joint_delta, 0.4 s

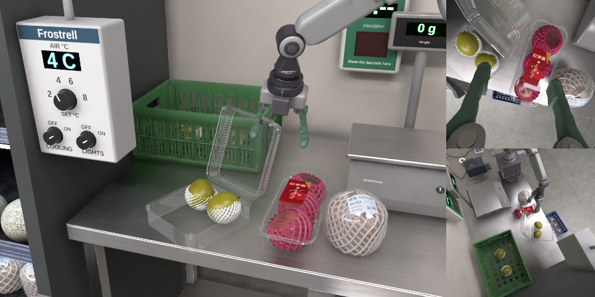R joints -6 44 80 -20 53 -74, 510 -5 225, 10 -27 -96, -99 -5 -9, 89. Camera 349 861 598, 29 -86 -42, -95 -31 -1

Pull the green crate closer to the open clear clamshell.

R574455444476537407493
